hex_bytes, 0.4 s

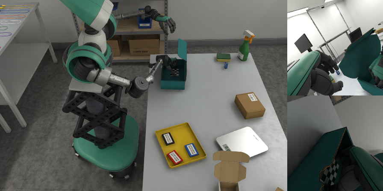R 148 1146 1416, 46 88 -5, 10 0 99, 47, tips 15 5 125, 15 89 125, 6 45 63, -10 42 56, -22 41 51. L 124 939 1590, 39 80 -46, -68 59 44, 28, tips 15 -25 125, 21 -68 125, 4 -68 126, -13 -69 121, -27 -71 109. Base. Camera 1917, -4 70 72, 100 6 0

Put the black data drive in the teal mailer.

7F97FE7F98008008006C08007B980180083C8008007EA86A8077E98497FC7F683A800800800800800800B4A800800800800800800800800800800800800800800800800800800
